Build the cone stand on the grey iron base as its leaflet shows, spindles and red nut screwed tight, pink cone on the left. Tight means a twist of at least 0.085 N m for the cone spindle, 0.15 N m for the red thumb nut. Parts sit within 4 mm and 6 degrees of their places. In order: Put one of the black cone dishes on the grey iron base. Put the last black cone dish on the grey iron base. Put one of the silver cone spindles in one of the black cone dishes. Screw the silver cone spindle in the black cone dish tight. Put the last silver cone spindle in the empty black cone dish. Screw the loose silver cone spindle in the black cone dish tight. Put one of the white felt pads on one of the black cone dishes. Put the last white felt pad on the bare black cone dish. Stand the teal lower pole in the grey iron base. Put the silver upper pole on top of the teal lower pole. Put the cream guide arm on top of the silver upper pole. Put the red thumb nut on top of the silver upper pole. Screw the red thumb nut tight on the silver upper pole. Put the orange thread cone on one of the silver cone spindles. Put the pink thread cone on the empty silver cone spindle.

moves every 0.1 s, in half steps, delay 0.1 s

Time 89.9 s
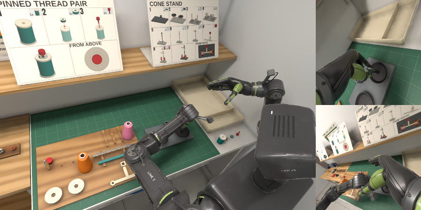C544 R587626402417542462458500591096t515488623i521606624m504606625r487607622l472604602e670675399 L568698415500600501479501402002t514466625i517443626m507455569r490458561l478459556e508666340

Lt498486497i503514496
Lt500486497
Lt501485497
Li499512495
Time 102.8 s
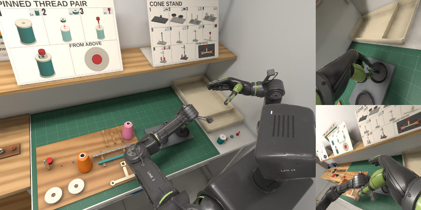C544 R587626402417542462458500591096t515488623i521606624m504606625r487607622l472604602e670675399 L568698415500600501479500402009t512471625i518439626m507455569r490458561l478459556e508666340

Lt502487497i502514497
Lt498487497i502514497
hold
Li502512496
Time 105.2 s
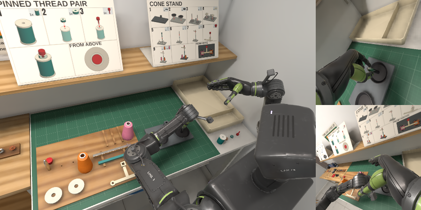C544 R586626402417542462458500591096t515488623i521606624m504606625r487607622l472604602e670675399 L568698415500600501479500402007t514469624i517437625m507456574r490458563l478460558e508666340

Lt500514502i500486502m499500514r500501501
Lt500528502i502475502m497478541r500501501
Lt501534499i506467499m499455547l500501501
Lt501526497i506476498m501446532r500501501
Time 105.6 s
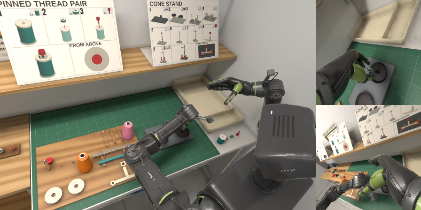C544 R586626402417542462458500591096t515488623i521606624m504606625r487607622l472604602e670675399 L568698415500600501479500402030t515483627i516422628m505455593r490459565l479460558e508666340

Lt500517496i506485497r500501501
Li503493498m502482501
Lt500504499m500488500
Lm500492500
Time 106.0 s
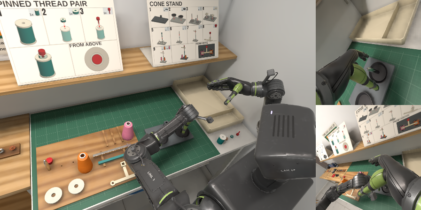C544 R586626402417542462458500591096t515488623i521606624m504606625r487607622l472604602e670675399 L568698415500600501479500402096t515511623i523396625m506401625r490460566l478461559e508666340

L499498497500498500500t500495502i500506501m500506500
L498498496503492495500t500489502i500512501m500511500
L498498496508484488500t500489501i500511500m500511499
L496498495510478485500t500489500m500511499
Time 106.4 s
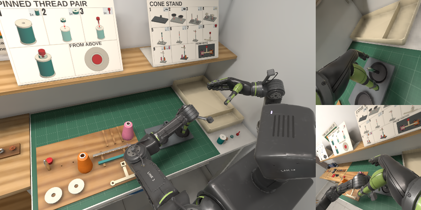C544 R587626402417542462458500591096t515488623i521606624m504606625r487607622l472604602e670675399 L568698415501600501481502402091t515508624i523402627m506402626r490460566l478461559e507667340

L497500493511474483500i500508499m500512500
L497500493512472482500i500512500m500512500
L497500493512472482500t500497498i500512500m500512500
L499500494512472482500t500491500i500512500m500512500
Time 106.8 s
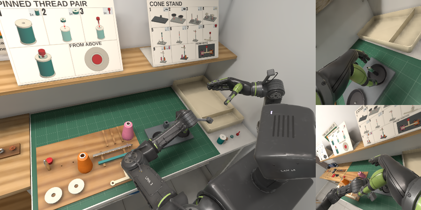C544 R586626402417542462458500591096t515488623i521606624m504606625r487607622l472604602e670675399 L568698415513599511501511401066t515496625i523414625m506416625r490460566l478461559e506673336

L499500494512472482500t500488500i500510500m500505500
L497500493514472483500t500488500i500505500m500505500
L497500493514472483500t500489500i500503500
L499500494512472482500t500499500i500502500
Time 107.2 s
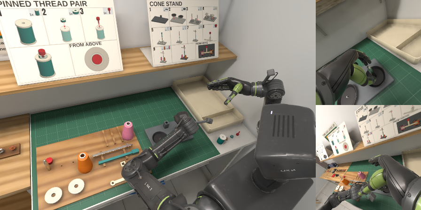C544 R587626402417542462458500591096t515488623i521606624m504606625r487607622l472604602e670675399 L568698415523594524525518405043t515485625i523427625m506426625r490460566l478461559e507681331

L499500494512472482500t500496499i500505499m500504499r500500498l501500499
L500502493512472482500t500499500i500501500m500501500r499500500l501500501e515528484
L500502493512472482500t500494499i500501500m500502500r500500499l501500500
L499500494512472482500t500498501i500498501m500498501r500500501l500500501
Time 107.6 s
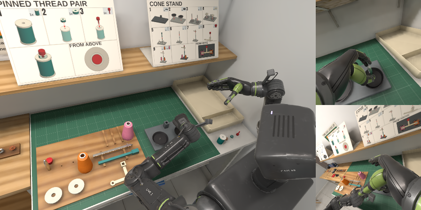C544 R587626402417542462458500591096t515488623i521606624m504606625r487607622l472604602e670675399 L568699414529588538547521414034t515480624i523431625m506430625r490460565l479461559e511688327

L499500494512474482500t500499500
L500500493512474482500
L500500493512472482500
L500500496514472483500
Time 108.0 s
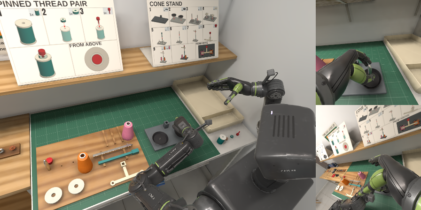C544 R586626402417542462458500591096t515488623i521606624m504606625r487607622l472604602e670675399 L567699414532579552567520428034t515478624i523429626m506429626r490460566l479461560e516695323

L500502496514472483500e531522489
L502502494512472482500e524512496
L500502493512472482500e517502504
L499500494512472482500e513498509
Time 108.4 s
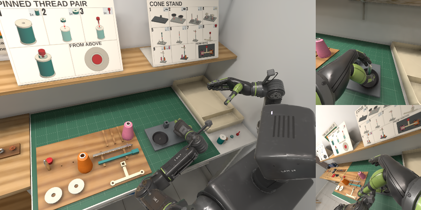C544 R587626402417542462458500591096t515488623i521606624m504606625r487607622l472604602e670675399 L568699414530569566583515446034t515478624i523429626m506429626r490460566l479461560e522700320

L500502496512472482500e514496511
L500502496512472482500e516496513
L502500494511474483500e515494514
L502500494510478485500e511490516
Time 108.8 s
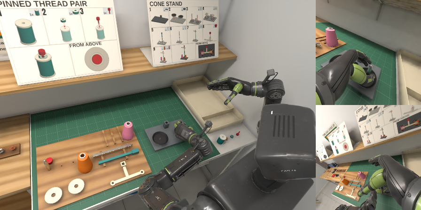C544 R586626402417542462458500591096t515488623i521606624m504606625r487607622l472604602e670675399 L567700414523559577594506467034t515478624i523429626m506429626r490460566l479461560e525699322

L499500497508484488500e505488518
L499500497503492495500
hold
L501498498500500500500
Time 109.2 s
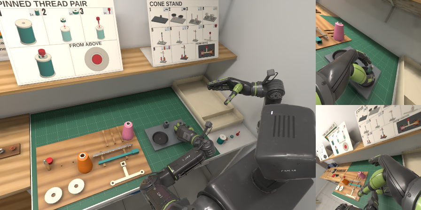C544 R587626402417542462458500591096t515488623i521606624m504606625r487607622l472604602e670675399 L567700413518553583598500479034t515478624i523429626m506429626r490460566l479461560e526698325

hold
Lt500495500i500507500m500506500
hold
Li500507499m500506499
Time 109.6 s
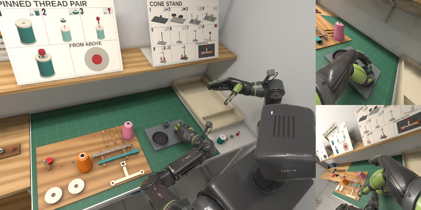C544 R587626402417542462458500591096t515488623i521606624m504606625r487607622l472604602e670675399 L568700413518553583598500479032t515477624i523430626m506430626r490460566l479461560e527698325

Lt500496500i500507499m500506499
Li500506500m500505500
Lt499496500m500504500
Lt499496500i500499500m500504500
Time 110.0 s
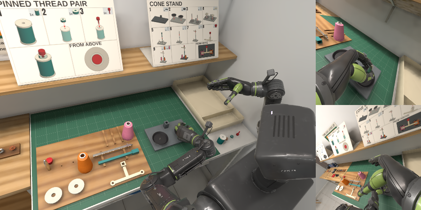C544 R587626402417542462458500591096t515488623i521606624m504606625r487607622l472604602e670675399 L568700413518553583598500479019t516472624i523438625m506437625r490460566l479461560e527698325

L499496497t500496500m500505500
Lt500496500
Lt500496500m500499500
Lt500496500
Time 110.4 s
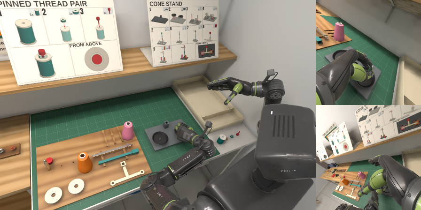C544 R586626402417542462458500591096t515488623i521606624m504606625r487607622l472604602e670675399 L567700413518553583598500479012t515467624i524438625m506441626r490460566l479461560e526698325

Lt501494498i500503499m500505498
Lt502482493i499510497m499513495r500500498l500500498
Lt504471486i498516494m499519491r500500497
L499498497t504469485i497516494m499519490l501500497
Lt504469485r500500497
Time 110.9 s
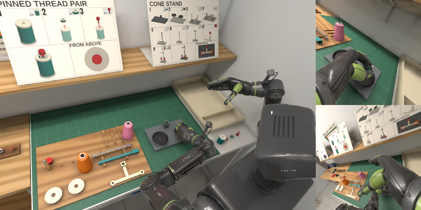C544 R586626402417542462458500591096t515488623i521606624m504606625r487607622l472604602e670675399 L567700413518553583598500479007t515464624i524441625m507442625r490460564l478461558e526698325

Lr500500497l501499498
Ll501500498
Lr500500497l500500498
L499500497500502500500
L497500498500514500500r500499497l500500498e468488501
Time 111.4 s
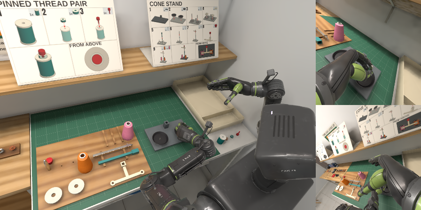C544 R587626402417542462458500591096t515488623i521606624m504606625r487607622l472604602e670675399 L567700413518553583598500479006t514463624i523441625m503443625r490460561l479460555e526698325

L496500500499528497500
L494500498499534497500r500499498l500499498
L496500500500534500500e443486482
L494502501500534500500
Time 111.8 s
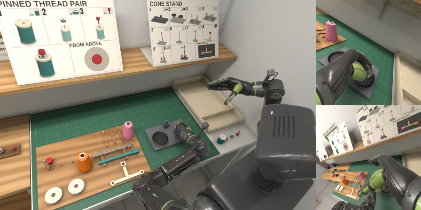C544 R586626401417542462458500591096t515488623i521606624m504606625r487607622l472604602e670675399 L567700413532553579593500463006t515464624i523441625m503443625r490459558l479460553e517696323

L497502501498534499500r499499499l500499499
L497502501498534499500
L497502501499536497500e447472487
L497502501499536497500t503469484m502517492r500498499
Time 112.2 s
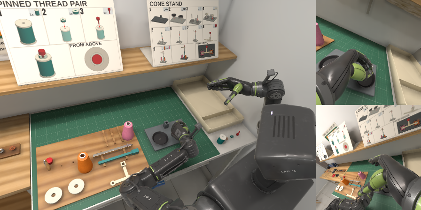C544 R586626401417542462458500591096t515488623i521606624m504606625r487607622l472604602e670675399 L567700414550553568580501441006t515464624i523441625m503443624r490458556l478459551e505691319

L499502502500534500500
L502500501500526500500
L502500501501516498500
L503500499501514498500t500468484m499516492
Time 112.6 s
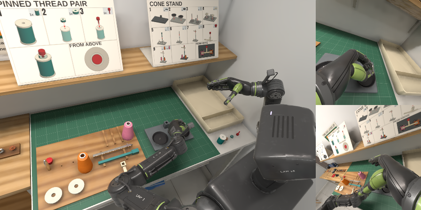C544 R586626402417542462458500591096t515488623i521606624m504606625r487607622l472604602e670675399 L566700414565553555565500424007t517464624i523442625m506443625r490457556l478458551e496685317

L503500499498514499500
L503500499498512499500
L503500499500514500500
L503502499500522500500e478464508
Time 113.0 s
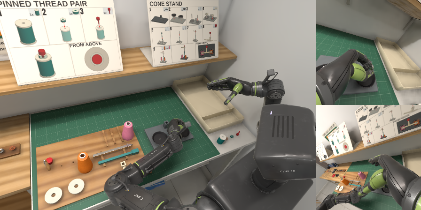C544 R586626402417542462458500591096t515488623i521606624m504606625r487607622l472604602e670675399 L566700414570553549557500418006t516464624i523442625m505443625r490457556l478458551e493682317

L503502502498530499500
L503502502498536499500
L502502501500534500500
L503502499500520500500
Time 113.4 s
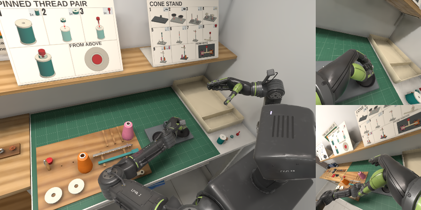C544 R586626401417542462458500591096t515488623i521606624m504606625r487607622l472604602e670675399 L566700414578553534540500408006t516464624i523442624m505443625r490457556l478458551e487671319

hold
hold
Lt499467484m500515493
hold
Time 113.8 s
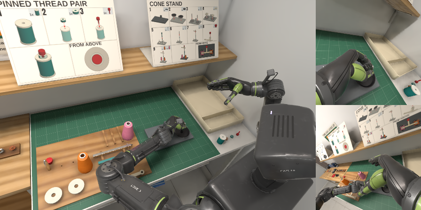C544 R586626402417542462458500591096t515488623i521606624m504606625r487607622l472604602e670675399 L566699415580553528532501405006t516465624i523442624m505444625r490457556l478458551e486666321

hold
hold
L499498497500500500500
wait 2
Lt498467483i498513495m498514493
Lt498479492i499508497m498509496
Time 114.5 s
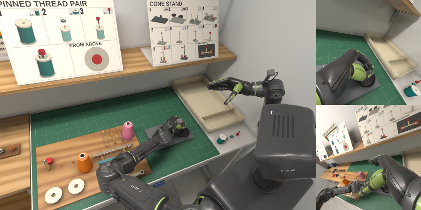C544 R587626402417542462458500591096t515488623i521606624m504606625r487607622l472604602e670675399 L566700415580553528533500405007t517465624i523442624m508444625r490457556l478458551e486667321

Lt499496499i500501500m500502500
Lt500502500i500498500m500498500
Lt500503500i500496500m501496500
Lt500508500i500492500m501490500r500501501l500501501
Lt499516500i500483501m500482500r500501502l500500503
